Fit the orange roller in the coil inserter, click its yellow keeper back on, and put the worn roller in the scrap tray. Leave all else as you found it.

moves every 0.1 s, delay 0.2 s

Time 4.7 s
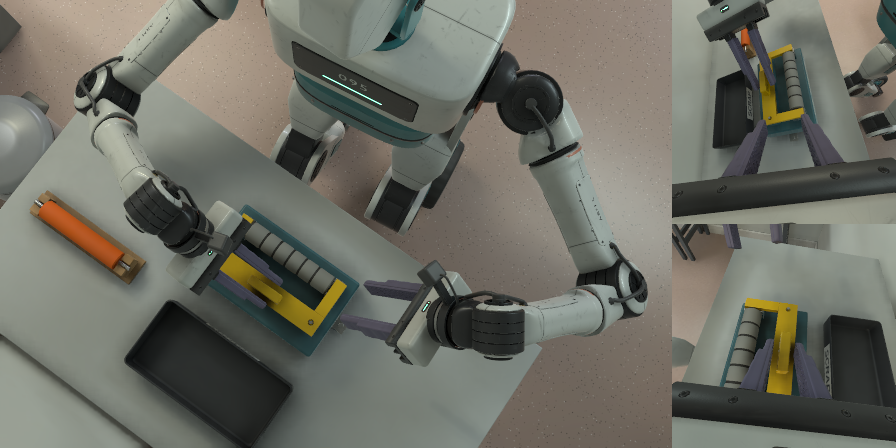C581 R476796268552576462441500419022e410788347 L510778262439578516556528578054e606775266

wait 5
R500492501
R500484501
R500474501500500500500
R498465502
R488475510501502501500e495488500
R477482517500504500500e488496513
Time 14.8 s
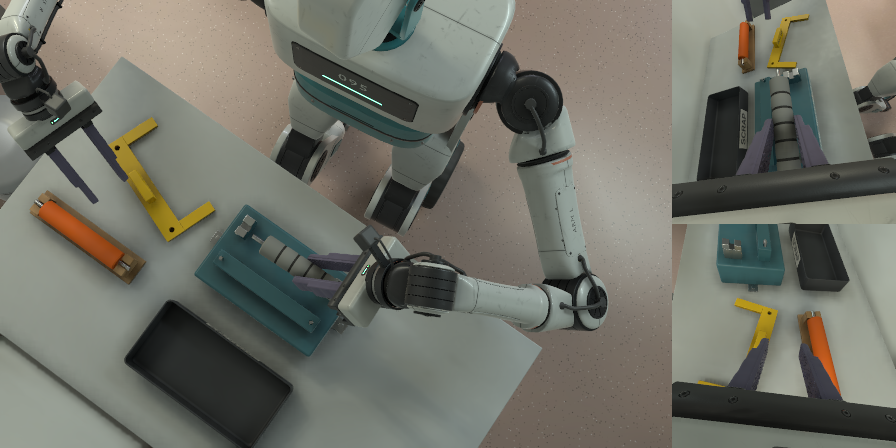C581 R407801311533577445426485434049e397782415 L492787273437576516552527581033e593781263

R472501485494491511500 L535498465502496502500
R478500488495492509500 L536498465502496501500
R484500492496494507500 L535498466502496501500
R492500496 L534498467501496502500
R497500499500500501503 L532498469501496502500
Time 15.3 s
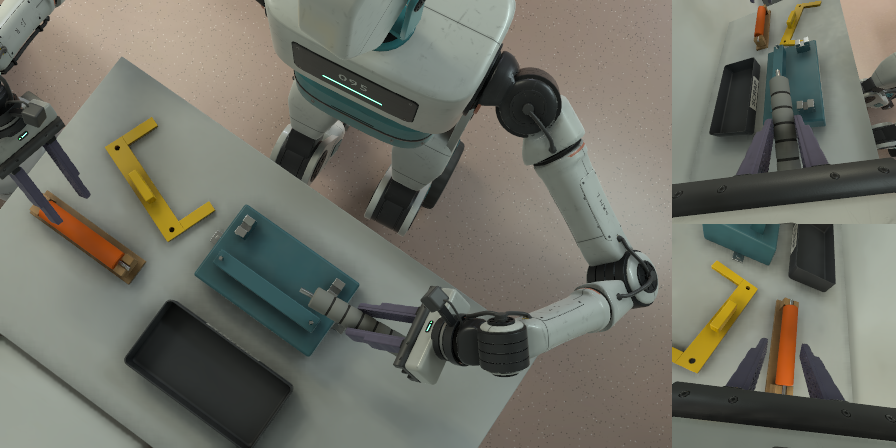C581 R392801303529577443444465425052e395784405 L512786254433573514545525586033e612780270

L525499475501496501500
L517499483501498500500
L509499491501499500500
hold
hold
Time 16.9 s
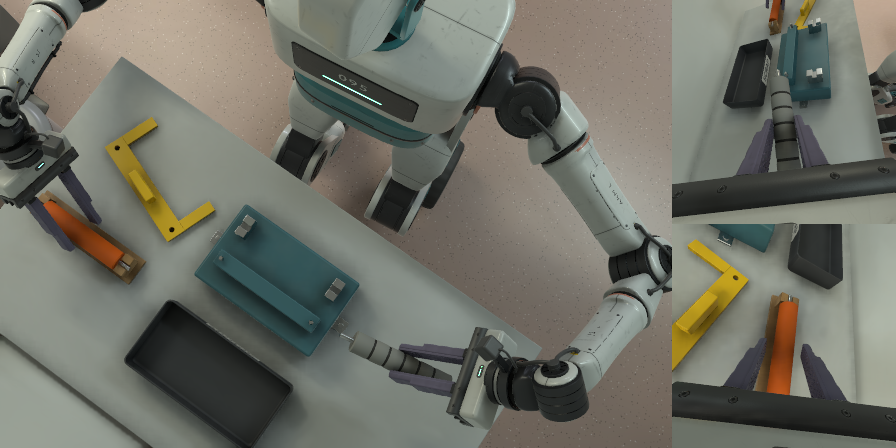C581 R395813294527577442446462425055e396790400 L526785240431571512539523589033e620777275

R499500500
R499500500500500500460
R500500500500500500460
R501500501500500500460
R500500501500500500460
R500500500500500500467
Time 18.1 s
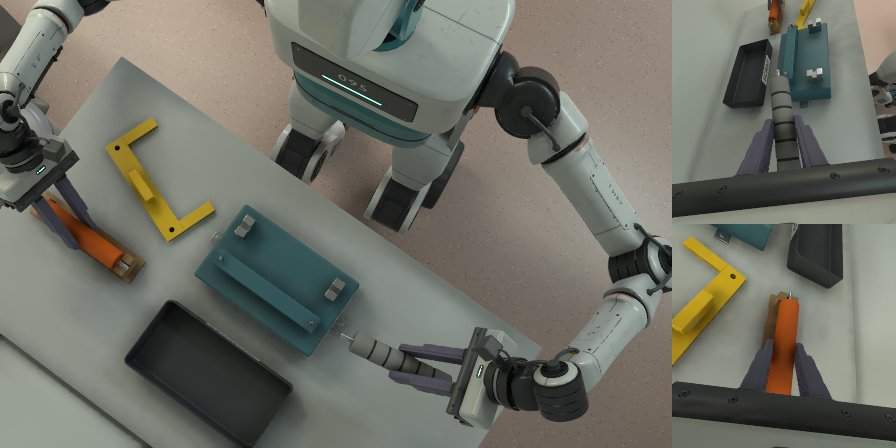C581 R395812293527577442446462425033e396791398 L526785240431571512539523589033e620777275

R528461497
R542470495
R550481494
R552488493
R553491493
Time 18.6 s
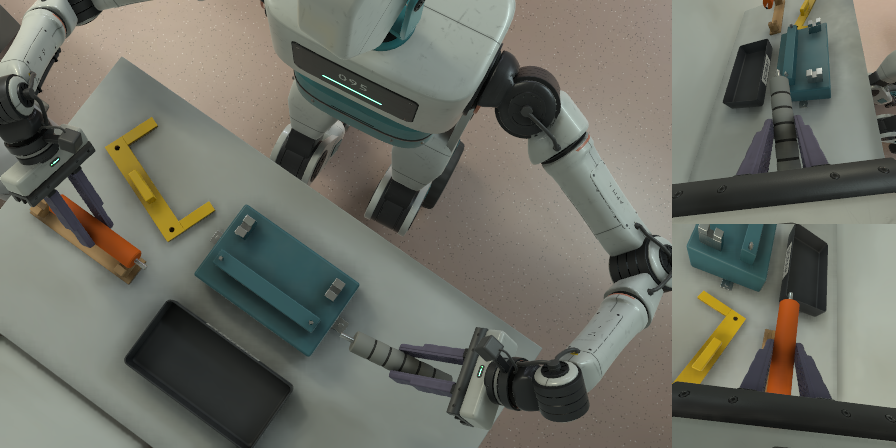C581 R410793291526577442446462425033e394786391 L526785240431571512539523589033e620777275

R554492494500499499500
R554494494501499499500e506503467
R554496494502500500500e509502461
R554497493502500500500
R554498494503499500500
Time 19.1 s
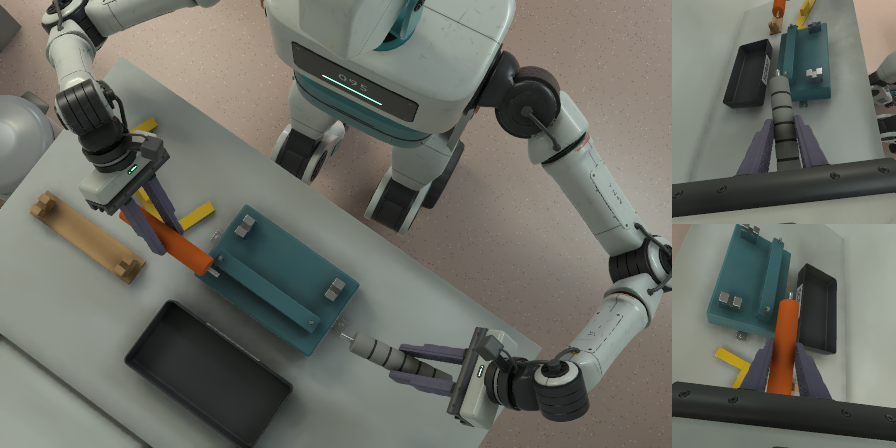C581 R439789287527578443446463424033e396787378 L526785240431571512539523589033e620777275

R554500494503499500500
R553502494503500500500e515486461
R551505495503500500500e516486464 L500499500500500501500
R547508495502500500500
R536510496
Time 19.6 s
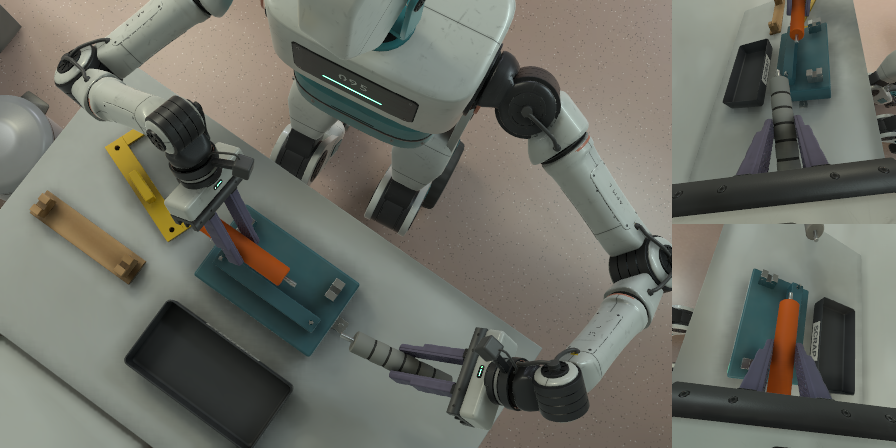C581 R469790284525582448447467422033e404783354 L526785240431571512539523589033e620777275

R523509498501500499500
R511505499
hold
hold
hold
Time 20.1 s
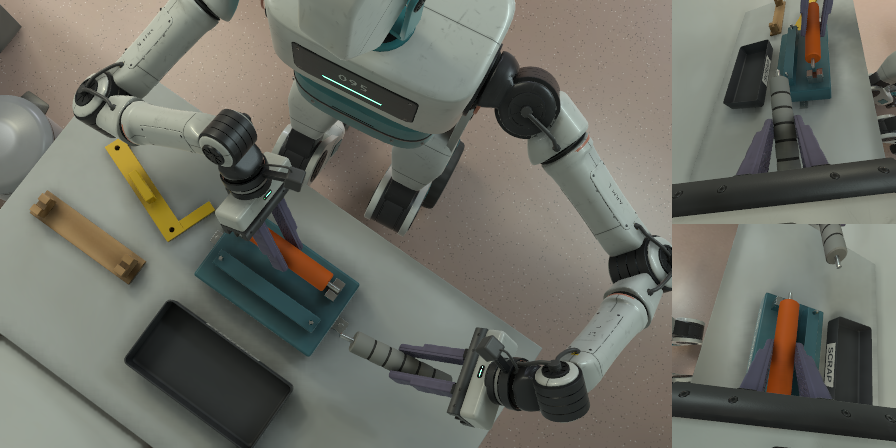C581 R484794282526583450446469421033e412783342 L526785240430571512539524589033e620778275

hold
R501503500
R502508500499500500500
R503509499
R503507498
R503506499500500499500
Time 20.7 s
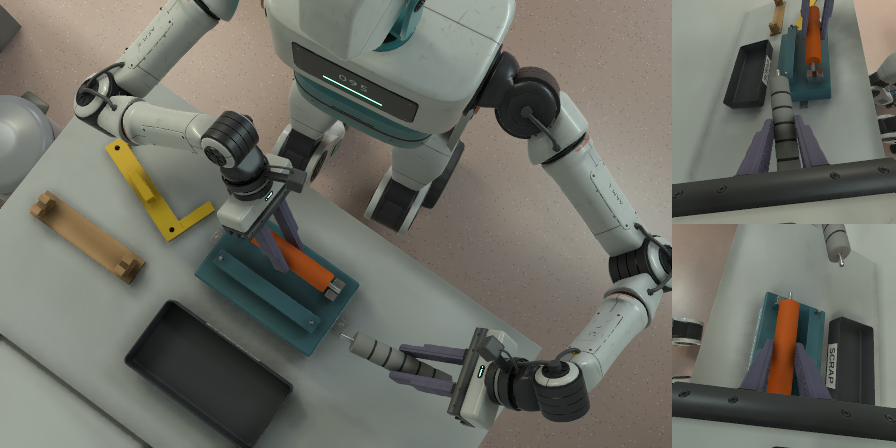C581 R484797282526582449446469422033e412784343 L526785240430571512539524589033e620778275

R501507500499500498500
R500508500498500498500
R500509501498500497500
R500508501498500497500
R499506501498500498500
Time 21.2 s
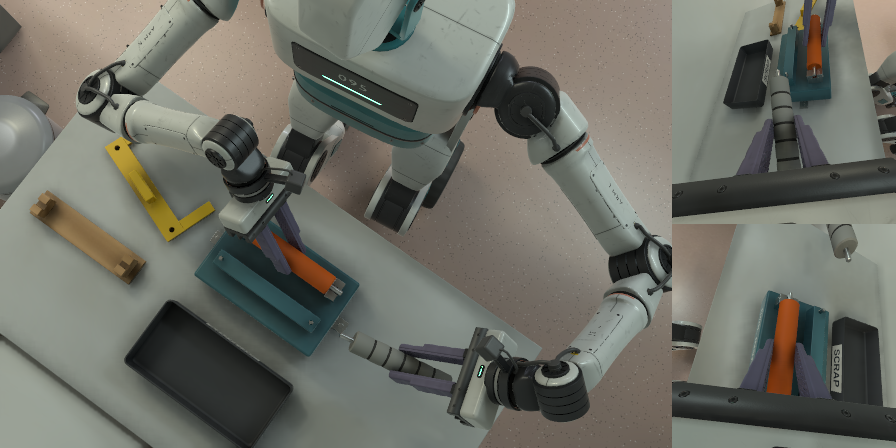C581 R485801281528580448445468422033e411788346 L526785240430571512539524589033e620778275

R500503501
hold
hold
R500500500500500500521
hold
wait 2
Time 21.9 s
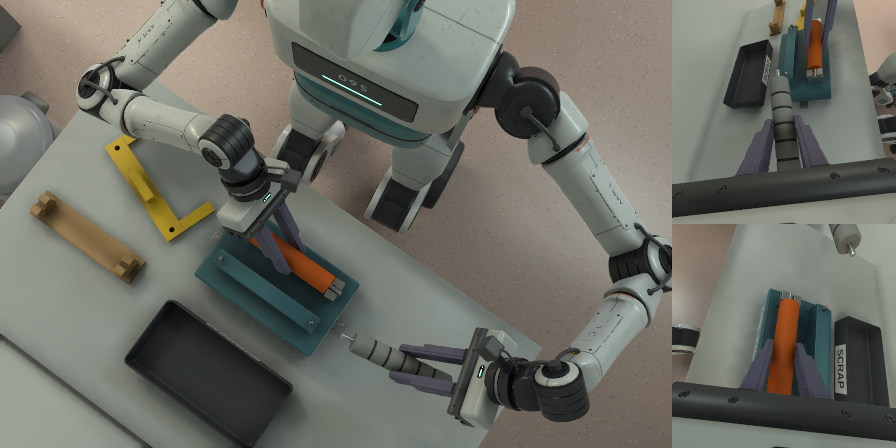C581 R485803281530579446445468423033e410791350 L526785240430571512539524589033e620778275

hold
hold
R499494503
R498483509
R491475516
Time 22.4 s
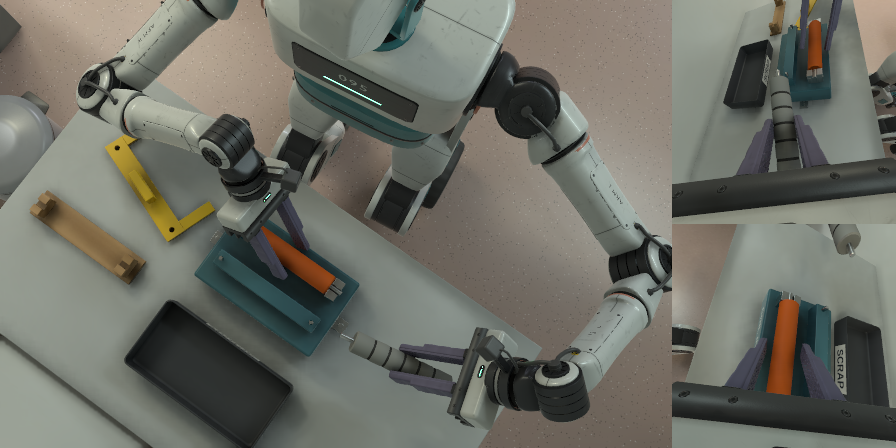C581 R485803282530579446445469423054e410791350 L526785240430571512539524589033e620778275

R480471522
R468477525
R459489525
R453498525
R451501524
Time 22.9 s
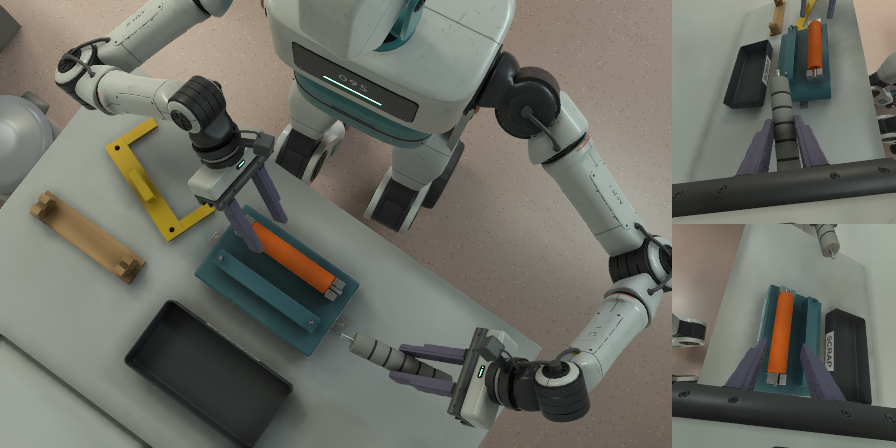C581 R474790292530578446445468423054e403785355 L526785240430570512539524589033e620778275

R452502524501501499500e486502562
R452504524502503497500
R452507523503505496497
R453509523504507494500
R458510522504508493500
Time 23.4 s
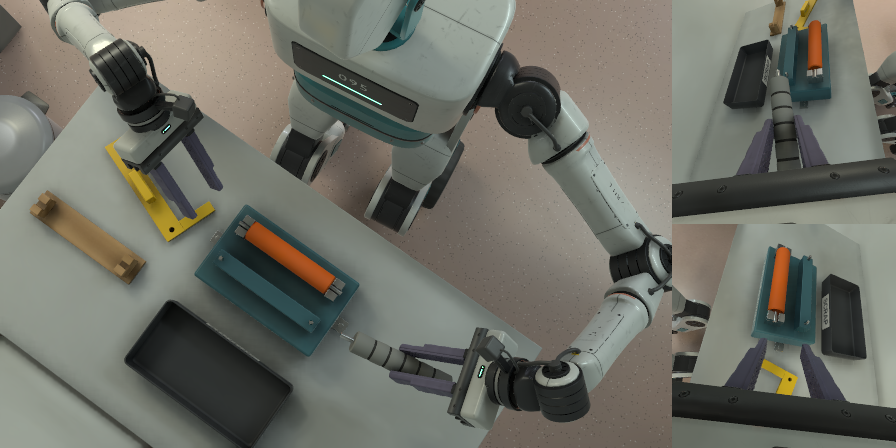C581 R447791306531578446441471424054e394785389 L526785240430571512539524589033e620777275

R465509518504508493500e506473552
R470509514504508494500e507490533
R470511514504509493496e510518516
R468513517505511491500
R469513517505511491500
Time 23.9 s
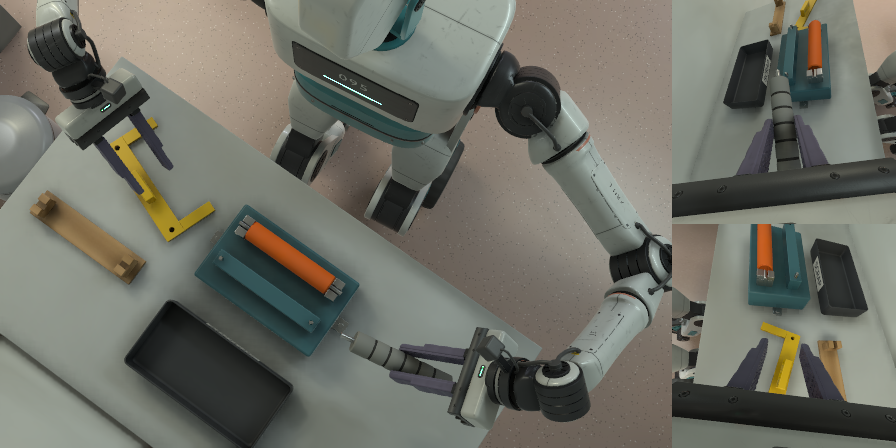C581 R427796316534577447428485433047e396776418 L526785240430571512539524589033e620777275

R476511513504508493500
R485508507503505496500
R494504503
R499501501501501500500
hold
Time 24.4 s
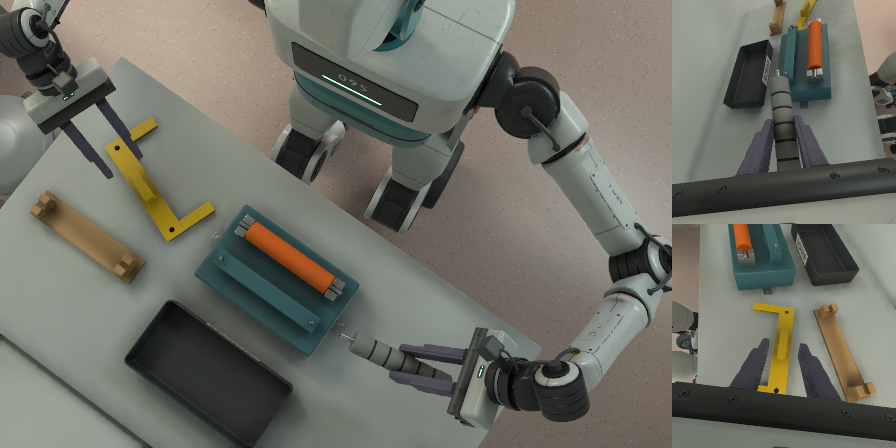C581 R414802322536576446418499443047e402788422 L526785240430571512539524589033e620778275

hold
R504508494
R509517487501500500500
R511524485
R510527485
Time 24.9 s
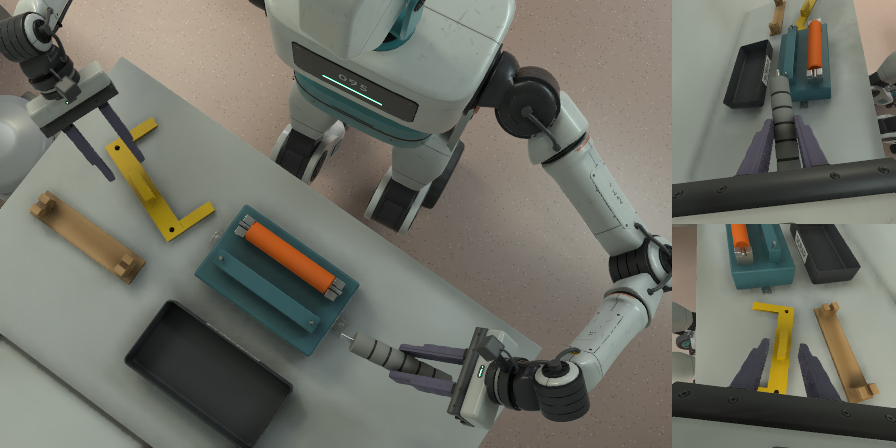C581 R415804321536577447417500444047e402788422 L526785240430571512539524589033e620778275

R508526488
R505520493
R502511497
hold
hold
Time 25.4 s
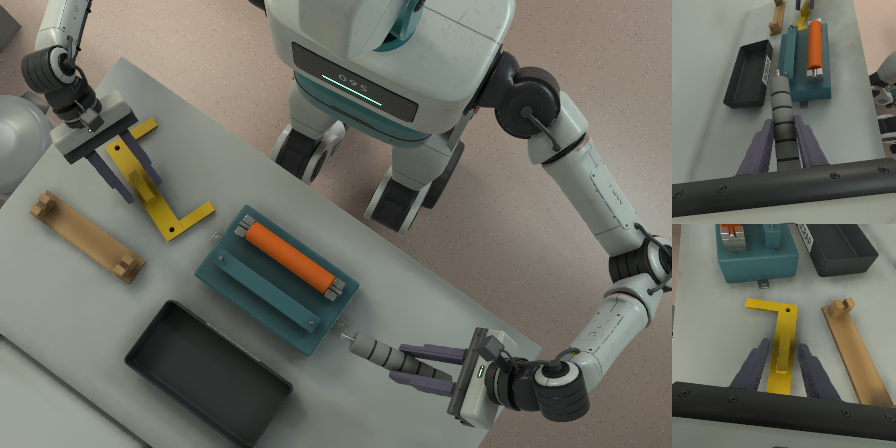C581 R419817314536577447418500443047e402790420 L526785240430571512539524589033e620778275

R500500500500500500460
R500500501500500500460
R500500500500500500460
R500500500500500500460
hold
hold
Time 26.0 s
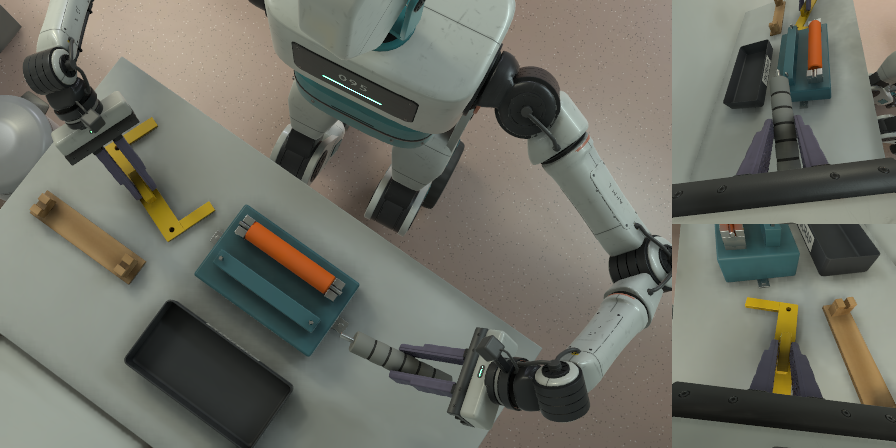C581 R420817314536577447418500443016e402791420 L526785240430571512539524589033e620778275

R500498500
R500488500
R500475500
R501463500
R503456498
R507458495500499500500e487468491
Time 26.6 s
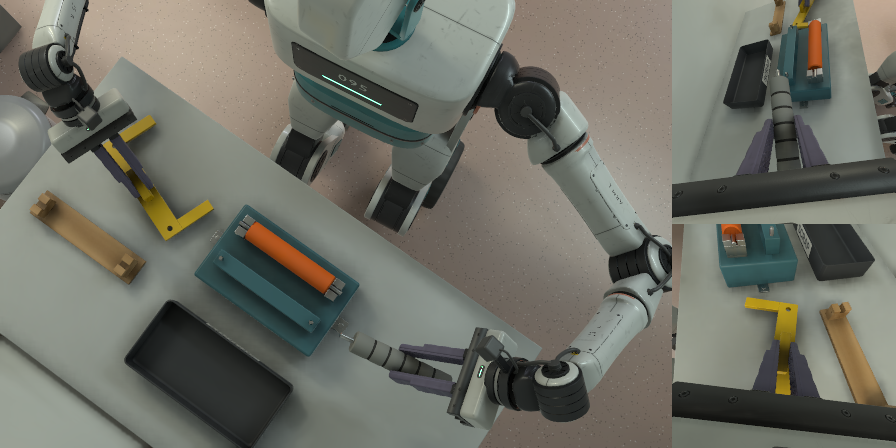C581 R419812314536577447417500444015e400788419 L526785240430571512539524589033e620778275

R510464492500498500500e489477484
R514468488499497499500
R523472480499495499500
R532478473500494500500
R537486469499493500500
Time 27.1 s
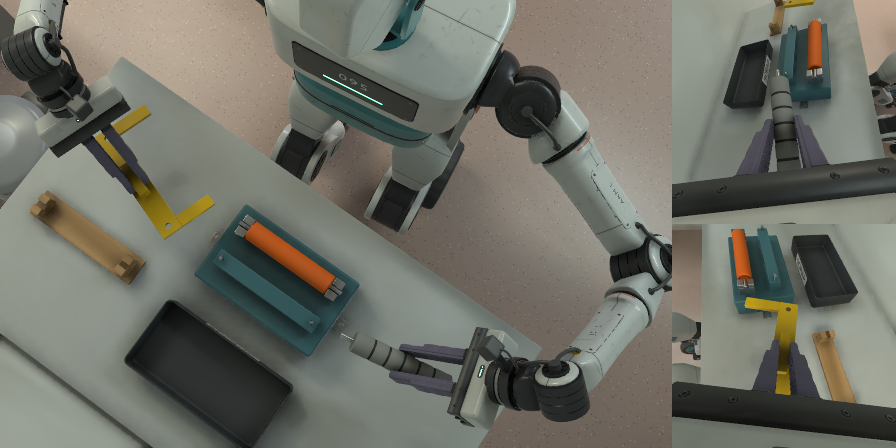C581 R424791311537577449419500441015e394777410 L526785240430571512539524589033e620777275

R539492468499493500500
R539497468499493500500
R540499467499493500500
R540499467499493499500
R539499468499492499500
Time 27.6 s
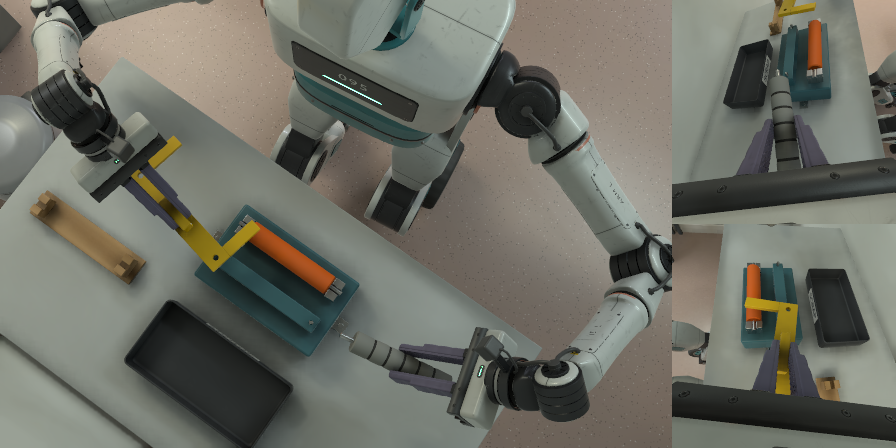C581 R444785294543578454427500431015e394782378 L526785240430571512539524589033e620777275

R539499469499492500500
R538501469499493500500
R535505471499495500500
R530510475499496499500
R521512483
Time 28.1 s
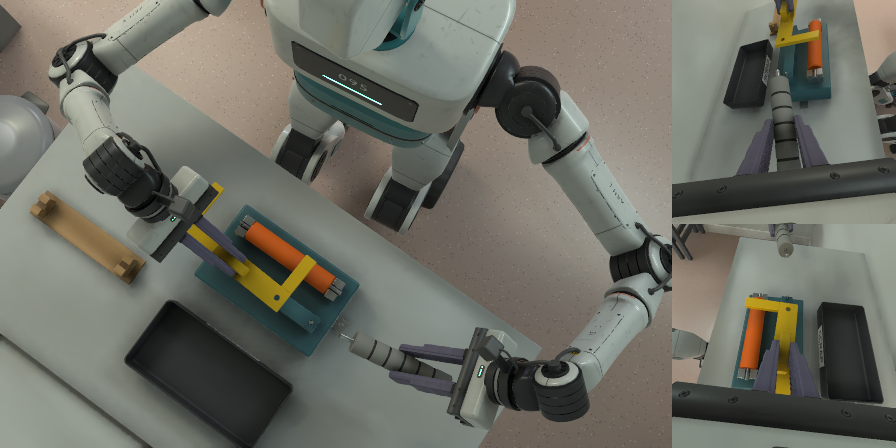C581 R466785276550578461438500421015e404781353 L526785240430571512539524589033e620777275

R511512490
R504507495
R501502499500499500500
hold
hold
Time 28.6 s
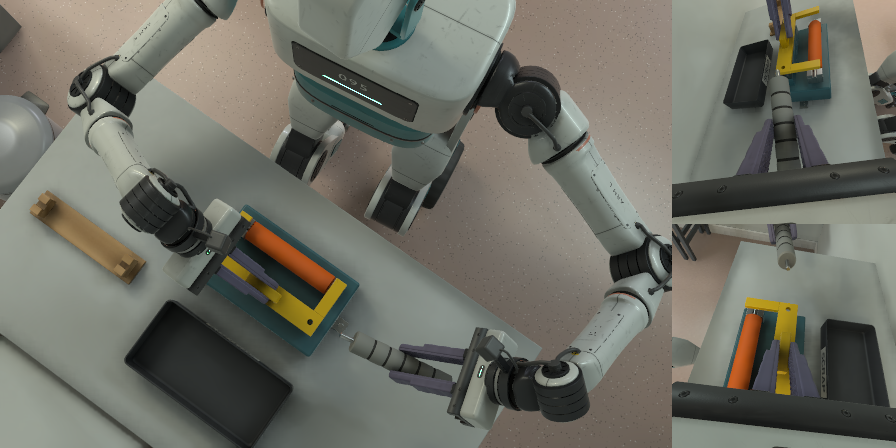C581 R476790268552577462441500419015e410783345 L526785240430571512539524589033e620777275

R499504501500501499500
R499509502
R500512501499500499500
R500512500e501511504
R500514501
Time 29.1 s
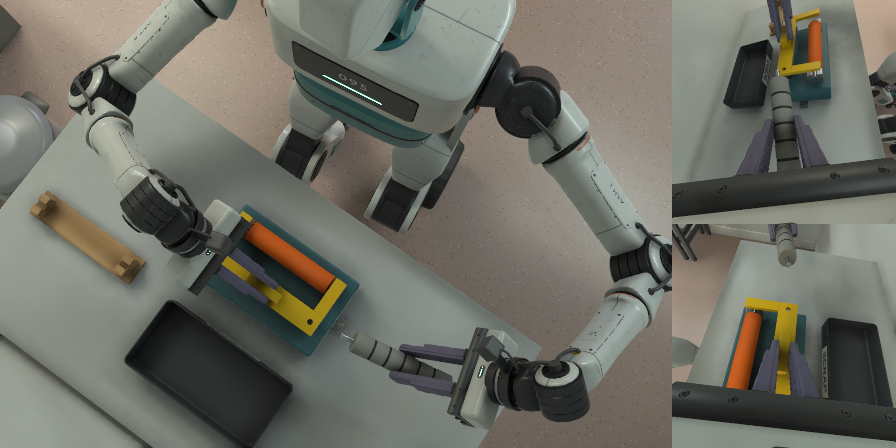C581 R476792268552577463441500419015e409784346 L526785240430571512539524589033e620777275

R500515501
R499521501
R499525501
R499518501
R499509502
